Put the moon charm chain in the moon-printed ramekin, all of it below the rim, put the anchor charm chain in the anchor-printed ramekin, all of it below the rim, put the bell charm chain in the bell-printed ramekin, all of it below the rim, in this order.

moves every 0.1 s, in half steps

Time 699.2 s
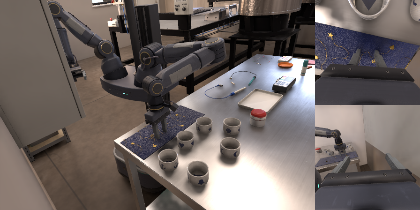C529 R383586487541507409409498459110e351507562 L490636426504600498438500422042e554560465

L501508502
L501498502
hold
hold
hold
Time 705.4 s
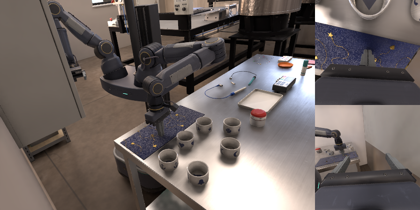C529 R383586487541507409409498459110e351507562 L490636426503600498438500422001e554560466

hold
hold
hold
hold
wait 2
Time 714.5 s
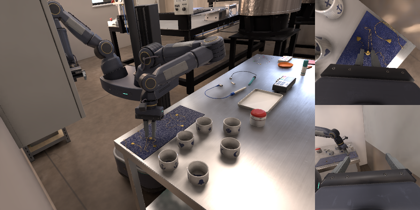C529 R383586487541507409409498459110e351507562 L479633420493597475404500529020e553559464

L497508503
L499506502
L499508502
L501508502
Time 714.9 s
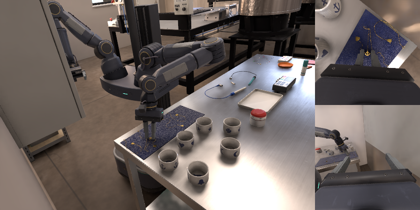C529 R383586487541507409409498459110e351507562 L478635420492597475404500530020e553560464

L501508502
L501498502
hold
hold
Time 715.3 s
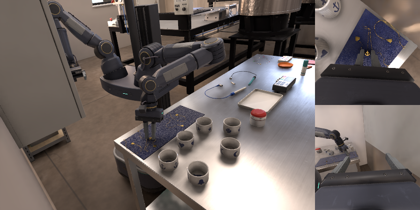C529 R383586487541507409409498459110e351507562 L478635420492597475404500529020e553560464

hold
hold
hold
hold
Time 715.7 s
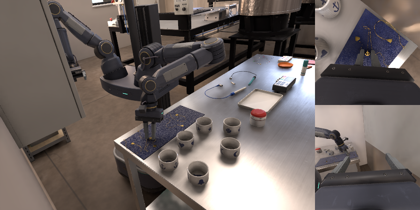C529 R383586487541507409409498459110e351507562 L478635420492597475404500529020e553560464

L501500502500500500497
hold
hold
hold
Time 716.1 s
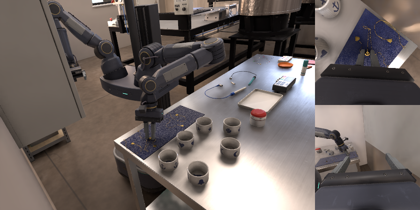C529 R383586487541507409409498459110e351507562 L478635420492597475404500529017e553560464

L501500502500500500497
hold
L501500502499500498497
hold
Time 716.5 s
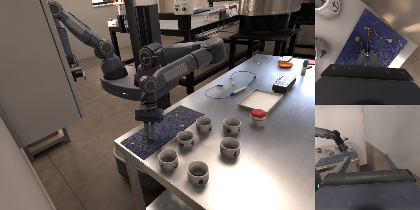C529 R383586487541507409409498459110e351507562 L478636420492597475404500529014e553560464

hold
L502500501500500500500
hold
hold
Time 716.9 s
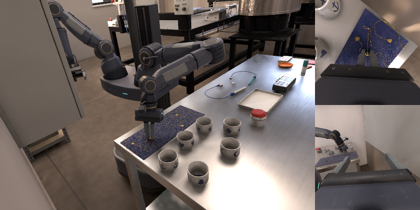C529 R383586487541507409409498459110e351507562 L478635420492597475404500530014e553560464

hold
L501498502502500499500
L501498502504500499500
L501496504508500498500
L502496506509500495500
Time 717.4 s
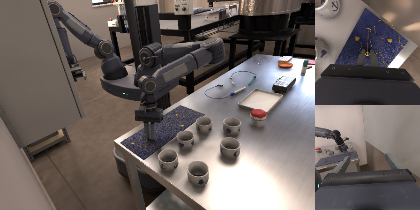C529 R383586487541507409409498459110e351507562 L478635420493597477404500530014e552560463

L503496510511500495500
L503498512512500497500
L507498517512500497500
L506498521510500497500
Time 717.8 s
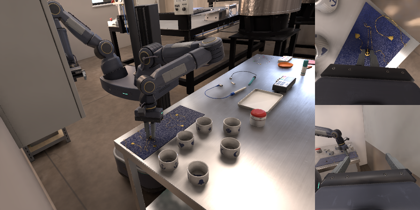C529 R383586487541507409409498459110e351507562 L479635423496599486404500529014e551558462

L507498525
L507498525
L507498525
L506498523
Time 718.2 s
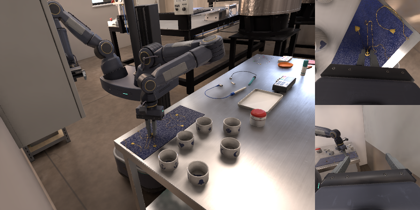C529 R383586487541507409409498459110e351507562 L480635427496599488404500530014e552557463

L508498521
L505498517
hold
hold
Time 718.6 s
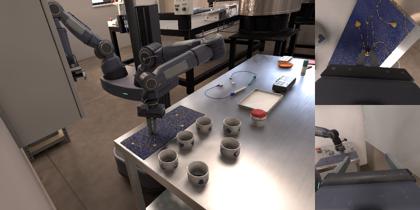C529 R383586487541507409409498459110e351507562 L481635430496599488404500530014e554556465

hold
L501500502506500498500
L501500504512500497500
L501500502519500493500
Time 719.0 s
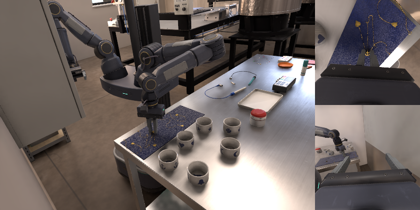C529 R383586487541507409409498459110e351507562 L481635430497600492404500530014e553556464

L501498502526500491500
L501496502532500489500
L501496504535500490500
L501496504537500490500
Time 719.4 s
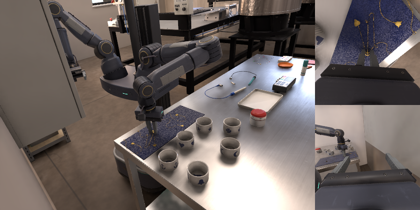C529 R383586487541507409409498459110e351507562 L482635431504599513404500529014e547557457

L501496504536500488500
L501496504536500488500
L499494502536500488500
L499494502534500489500
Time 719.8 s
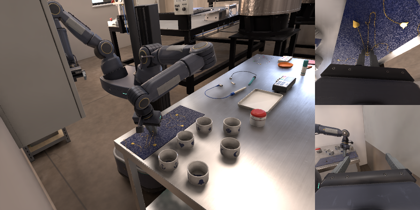C529 R383586487541507409409498459110e351507562 L482634431512592538404500529014e539561449

L499496504532500489500e457510466
L502496506529500492500e461502471
L502496506523500494500
L502498508515500496500
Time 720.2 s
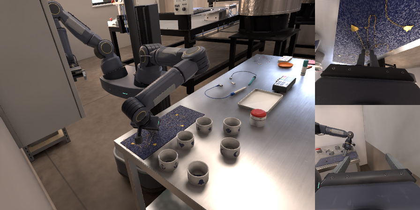C529 R383586487541507409409498459110e351507562 L482634431517582555404500529014e531562443

L503498510509500495500
L503498510505500496500
L503498510
L503500510
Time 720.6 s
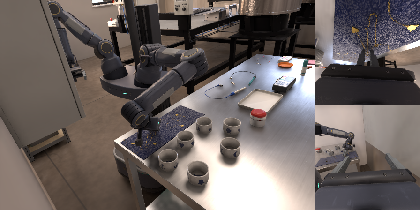C529 R383586487541507409409498459110e351507562 L482634433519578560404500529014e530563442

L502498508
hold
hold
hold
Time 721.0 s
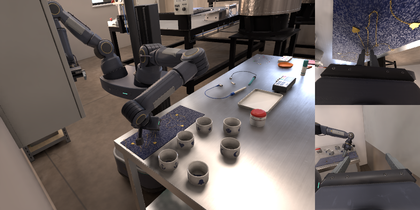C529 R383586487541507409409498459110e351507562 L482634434519578560404501529014e531563442

hold
hold
L501500502493500504500
L501500502485500506500
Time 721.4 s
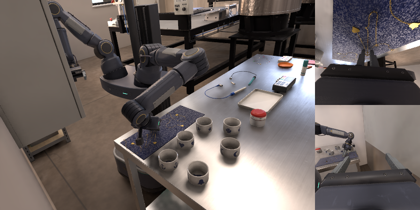C529 R383586487541507409409498459110e351507562 L482634434518579559404500529014e532563443

L501500502475500507500
L501500502467500509500e533464530
L501500502462500513500
L500500500460500513500
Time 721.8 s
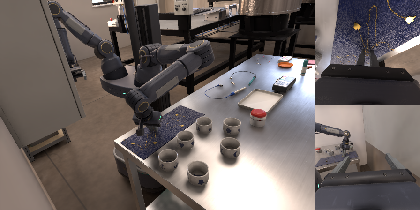C529 R383586487541507409409498459110e351507562 L482634434513590541404500529014e538557449

L500502500460500513500
L500502500460500513500
L501502502460500513500
L501502502460500511500
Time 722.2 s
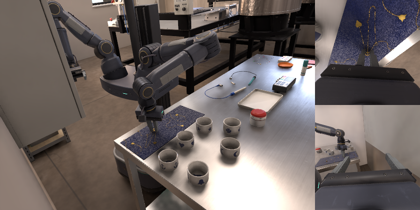C529 R383586487541507409409498459110e351507562 L482635434504599514404500530014e546551458

L501502502463500510500
L500502500468500511500
L498500501475500509500
L499500502483500507506
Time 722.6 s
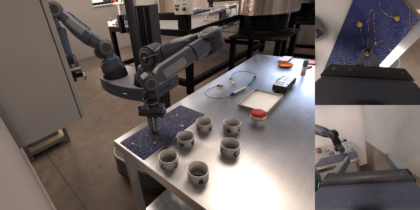C529 R383586487541507409409498459110e351507562 L482635433497600491404500530014e552549466

L501500502490500503500
hold
L501498502
hold
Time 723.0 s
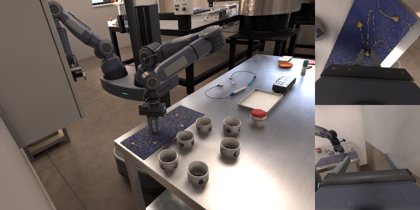C529 R383586487541507409409498459110e351507562 L482636433496599487404500530020e553549467

hold
hold
L501496502494500502500
L501492502487500504500
L501490502475500507500
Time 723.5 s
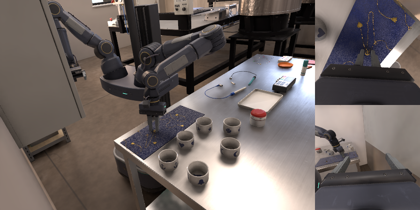C529 R383586487541507409409498459110e351507562 L482635434495598483404500530020e554548468

L502490499466500511500
L500492500462500513500
L500492500462500513500
L498494501464500512500
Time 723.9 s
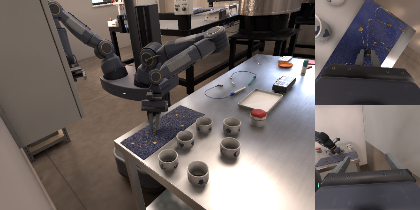C529 R383586487541507409409498459110e351507562 L482633433486589456404500529020e560552477

L499494502467500509500
L499496502479500506500
L500498500
hold
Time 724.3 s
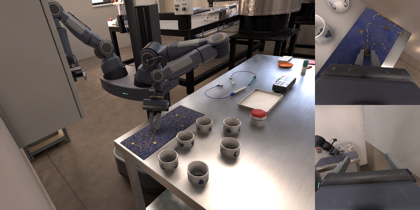C529 R383586487541507409409498459110e351507562 L482633433483582445404500529020e564560484

hold
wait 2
L501500502
L501504502
L501508502
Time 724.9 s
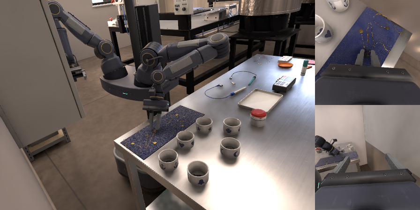C529 R383586487541507409409498459110e351507562 L482633433483582445404500529020e564561484

L501508502
L501508502
L501508502
L501508502
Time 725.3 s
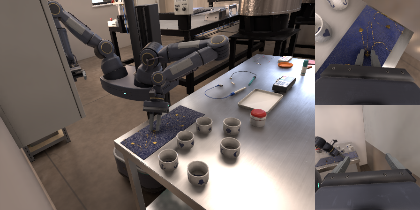C529 R383586487541507409409498459110e351507562 L482635433483582445404500530020e564563484

L501498502
hold
hold
hold
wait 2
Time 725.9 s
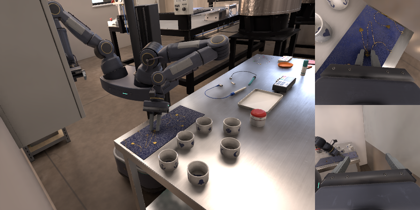C529 R383586487541507409409498459110e351507562 L482635433483582446404500529020e564563484

hold
L500500500500500500497
hold
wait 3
L501500502498500501497
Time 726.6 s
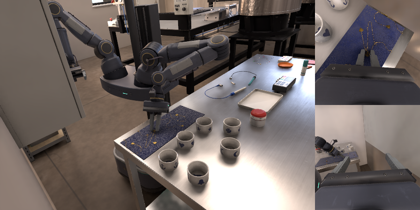C529 R383586487541507409409498459110e351507562 L482635433483582446404500529017e564562484

hold
L501500502500498500497
hold
hold
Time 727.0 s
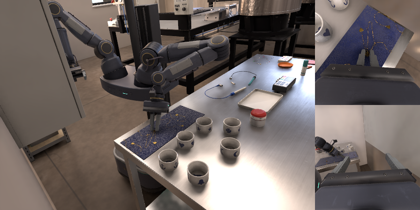C529 R383586487541507409409498459110e351507562 L482635433483582445404500529014e564563484

hold
hold
L500498500504500499500
L500496500510500497500
L500496500517502493500
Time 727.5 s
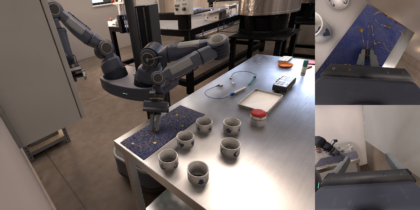C529 R383586487541507409409498459110e351507562 L482635433484584448404500529014e563561482

L499498502525502491500
L498498501531500491500
L500496500535498490500
L500496500537500490500
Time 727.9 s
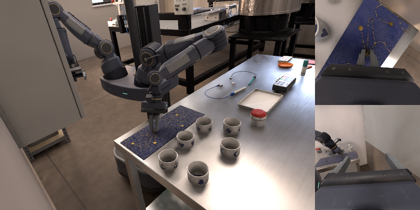C529 R383586487541507409409498459110e351507562 L482635433490593466404500529014e557549474

L500496500536500488500
L501498502536500488500
L501498502537500490500
L499498504539500489500
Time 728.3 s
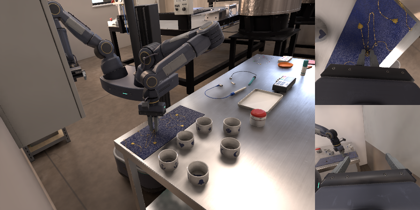C529 R383586487541507409409498459110e351507562 L482634433497599490404500529014e550544465

L499498504539500489500
L499498504536500488497
L502498506532500489500
L502498506525500493500
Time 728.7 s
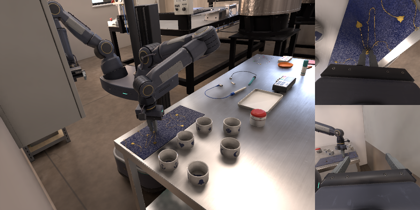C529 R383586487541507409409498459110e351507562 L482634433504599514404500529010e544548457

L501498504512500497497
hold
hold
L501498502498504501520
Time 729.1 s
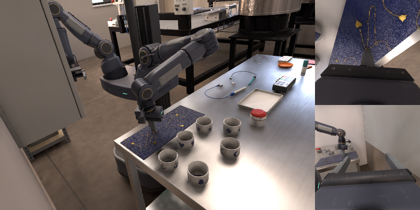C529 R383586487541507409409498459110e351507562 L482634433507597521404500529000e543549455

L503498503497508503500
L503498503493514504500
L505500505489520505500
L506500507485526506500
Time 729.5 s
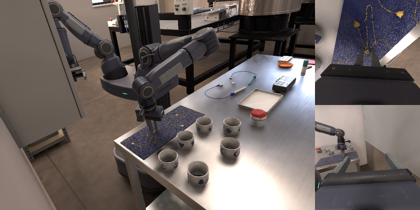C529 R383586487541507409409498459110e351507562 L483634434506598517408499538020e544548457

L508498508486528508500
L506498507486530508500
L506498507486528508500
L504498505488524508500
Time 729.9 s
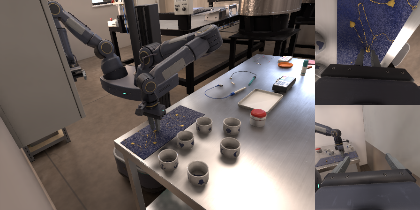C529 R383586487541507409409498459110e351507562 L484634435503600505417499556020e549546462

L504498505491518505500
L503500503493512504500
L501498504494508502500
L501498504
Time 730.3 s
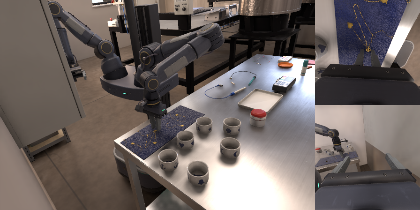C529 R383586487541507409409498459110e351507562 L485634435500600500423500564020e551546465

L501498502500502500500
hold
hold
hold
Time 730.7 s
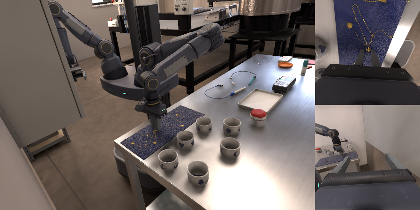C529 R383586487541507409409498459110e351507562 L485634435500600500424500565020e551546465

L499502502500498500500
L499506502502496499500
L499510502502496499500
L499510502
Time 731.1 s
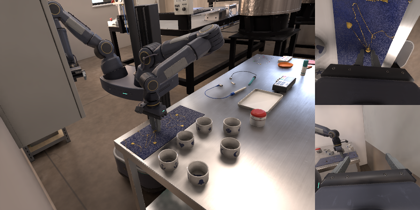C529 R383586487541507409409498459110e351507562 L485635435500600501423500563020e550547465

L499510502
L501508502
L501498502
hold
